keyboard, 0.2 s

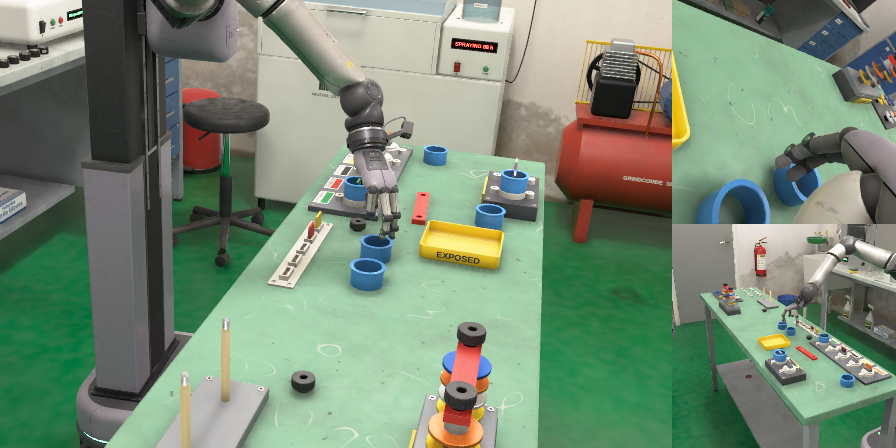R 102 513 1187, 0 100 0, 29 0 -96, 62, tips 13 2 104, 20 77 105, 5 77 105, -8 34 55. Base. Camera 576, 3 40 92, 100 -6 0

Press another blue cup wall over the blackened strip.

> d1 f17 x5 thumb 0 5 0 index 0 -5 0 middle 0 -4 0
